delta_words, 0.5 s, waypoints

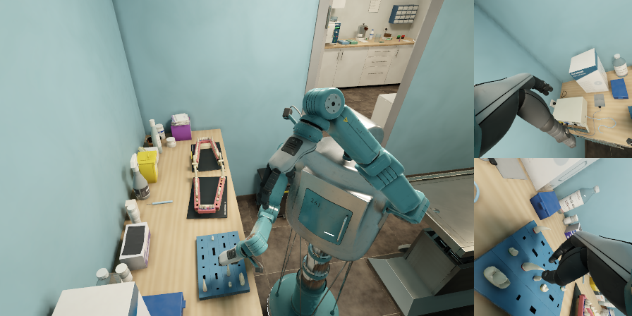R -45 1003 618, -6 94 35, -99 0 -17, 11, tips 15 28 125, 15 65 126, 6 43 74. L 94 415 446, -5 100 -5, 68 8 73, 96, tips 15 12 123, 21 -106 124, 4 -106 125. Base. Camera 1108, 0 58 81, 100 1 0

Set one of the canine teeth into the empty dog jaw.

R down 41 near 2 tipaway 0 close 1t500500500i500501500m500500500 L right 0 B500500500
